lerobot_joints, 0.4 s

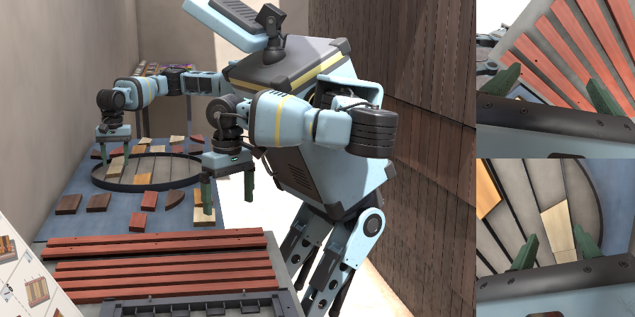R joints 114 69 -92 102 89 -86 -35, 481 -407 54, 0 0 -100, 93 -37 0, 60. L joints 126 70 -92 121 97 -95 -24, 417 333 133, 0 0 -100, 97 26 0, 110. Torso joints 415. Base. Camera 946 1463 583, -42 -86 -27, -90 45 -2
{"right_j1.pos": 114.2, "right_j2.pos": 68.8, "right_j3.pos": -92.4, "right_j4.pos": 102.4, "right_j5.pos": 88.6, "right_j6.pos": -86.3, "right_j7.pos": -34.7, "right_grip.pos": 54, "left_j1.pos": 126.2, "left_j2.pos": 69.6, "left_j3.pos": -92.3, "left_j4.pos": 120.8, "left_j5.pos": 96.9, "left_j6.pos": -94.5, "left_j7.pos": -23.8, "left_grip.pos": 100, "t1.pos": 415.3, "forward.pos": 0.0, "left.pos": 0.0, "turn_left.pos": 0.0}

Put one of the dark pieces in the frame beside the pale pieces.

{"right_j1.pos": 115.8, "right_j2.pos": 63.2, "right_j3.pos": -93.2, "right_j4.pos": 114.3, "right_j5.pos": 88.6, "right_j6.pos": -87.0, "right_j7.pos": -16.2, "right_grip.pos": 56, "left_j1.pos": 126.1, "left_j2.pos": 69.6, "left_j3.pos": -92.3, "left_j4.pos": 120.8, "left_j5.pos": 96.9, "left_j6.pos": -94.5, "left_j7.pos": -23.8, "left_grip.pos": 100, "t1.pos": 415.4, "forward.pos": 0.0, "left.pos": 0.0, "turn_left.pos": 0.0}
